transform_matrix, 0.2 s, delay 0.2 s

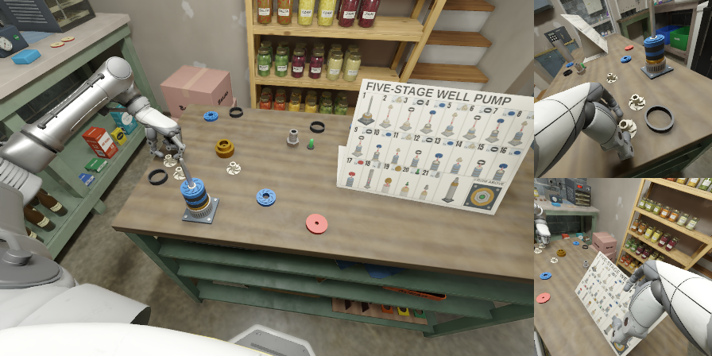R 563 -337 353, -15 25 -96, 86 50 0, 38, tips 13 14 127, 17 88 129, 7 47 80, -11 43 71. L 522 452 20, -27 -5 -96, -18 98 0, 18, tips 16 -26 122, 17 -75 123, 7 -47 80, -11 -43 71. Base. Camera 129 22 512, 62 18 -76, 28 -96 0
right matrix: -0.483 0.863 -0.148 0.563 0.826 0.505 0.251 -0.337 0.291 -0.001 -0.957 0.353; gripper: 0.038; thumb: 0.013 0.014 0.127; index: 0.017 0.088 0.129; middle: 0.007 0.047 0.080; ring: -0.011 0.043 0.071
left matrix: -0.945 -0.177 -0.275 0.522 -0.171 0.984 -0.045 0.452 0.278 0.004 -0.961 0.020; gripper: 0.018; thumb: 0.016 -0.026 0.122; index: 0.017 -0.075 0.123; middle: 0.007 -0.047 0.080; ring: -0.011 -0.043 0.071
base: 0.000 0.000 0.000

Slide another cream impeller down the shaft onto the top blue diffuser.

right ring: -0.011 0.044 0.070
left matrix: -0.945 -0.177 -0.274 0.522 -0.172 0.984 -0.044 0.453 0.277 0.005 -0.961 0.015; gripper: 0.010; thumb: 0.016 -0.033 0.122; index: 0.018 -0.069 0.124; middle: 0.006 -0.047 0.080; ring: -0.011 -0.043 0.072
